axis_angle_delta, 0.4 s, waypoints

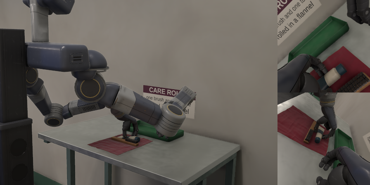R 558 -200 63, 0 0 -100, 18 98 0, 22, tips 15 29 123, 24 66 126, 6 66 125, -10 40 65, -21 39 59. L 537 -6 17, 0 0 -100, -100 7 0, 35, tips 15 -20 124, 23 -70 125, 6 -72 125, -10 -43 56, -22 -42 51. Base. Camera -656 -1017 521, 77 62 -17, 63 -78 2

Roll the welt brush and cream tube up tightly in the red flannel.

right position: 0.0 0.0 0.0; rotation: -0.80 -0.05 -0.60 0.1; gripper: 2.6; thumb: 0.0 -0.3 0.1; index: 0.0 0.1 0.0; middle: 0.0 0.1 0.1; ring: 0.0 0.0 0.1; little: 0.0 0.0 0.1
left position: 0.2 0.1 0.7; gripper: 3.6; thumb: 0.0 0.1 0.0; index: 0.0 -0.2 0.0; middle: 0.0 0.0 0.0; ring: 0.0 0.0 0.1; little: 0.0 0.0 0.0
base: 0.0 0.0 0.0
